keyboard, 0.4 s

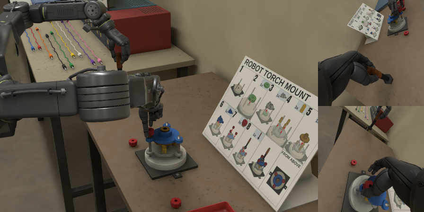R -48 595 1014, 0 100 0, 9 0 100, 49, tips 10 5 104, 20 67 105, 5 67 105, -8 34 55, -19 34 49. L -160 525 1405, 0 100 0, -90 0 43, 15, tips 13 -24 105, 18 -52 106, 4 -50 105, -10 -45 102, -23 -46 92. Base. Camera 715, -1 46 89, 100 2 0

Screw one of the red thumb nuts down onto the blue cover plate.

R> d8 w18 x13 thumb 1 5 -1 ring 0 0 1 little 1 -1 1 L> w1 x15
